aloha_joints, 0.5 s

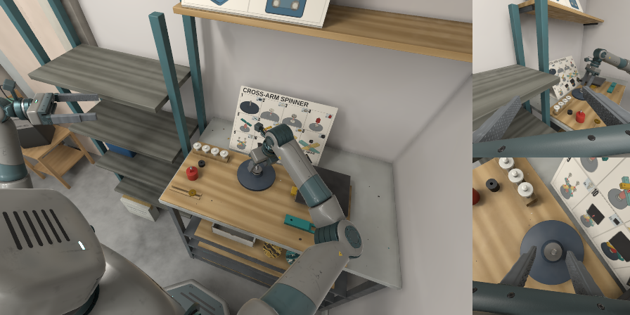R joints 69 23 -59 94 -111 93 6, 677 -45 92, 17 28 -95, 83 -56 -1, 62. L joints 1 52 58 117 -68 85 -15, 450 498 343, 74 -64 -20, -63 -76 13, 128. Torso joints 695. Camera 119 -234 851, 56 29 -77, 48 -88 2
[0.017, 0.912, 1.007, 2.035, -1.184, 1.477, -0.267, 1.00, 1.201, 0.403, -1.029, 1.647, -1.932, 1.630, 0.107, 0.48, 0.695]

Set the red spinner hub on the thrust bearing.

[0.017, 0.911, 1.007, 2.035, -1.184, 1.477, -0.267, 1.00, 1.118, 0.368, -0.952, 1.752, -1.845, 1.498, -0.087, 0.58, 0.695]
